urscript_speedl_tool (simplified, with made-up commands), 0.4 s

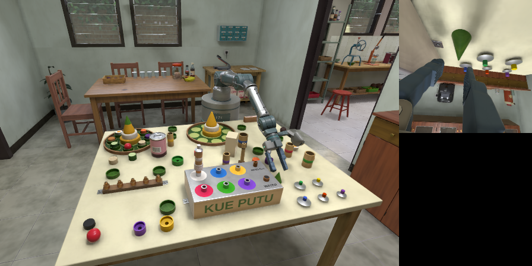R 424 609 839, 23 63 -74, 97 -14 18, 45. Base. Camera 694, 1 45 89, 100 -1 0

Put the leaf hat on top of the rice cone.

speedl(in_tool([0.073, -0.013, 0.066, 0.00, -0.02, 0.02]), a=5)
rq_move(127)
set_base([0.000, 0.000, 0.000])
